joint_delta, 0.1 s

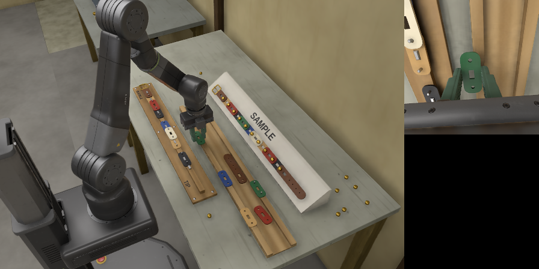R joints -29 35 108 0 37 -60, 428 130 50, 0 0 -100, 100 -2 0, 29. Torso joints 477. Base. Camera 83 -791 1020, 26 67 -70, 91 -41 -5

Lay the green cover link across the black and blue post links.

R421488499503514576471 B500500500
